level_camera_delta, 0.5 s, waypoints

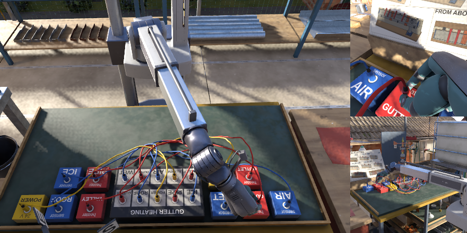R 253 766 290, 61 76 22, 27 6 -96, 0, tips 15 38 121, 16 60 122, 7 33 70, -8 28 63, -17 31 56. Base. Camera 849, 0 77 64, 100 0 0

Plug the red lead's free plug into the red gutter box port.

R500506500494498516500t502516493i503483495m500500500r500500499l501500500 B500500500
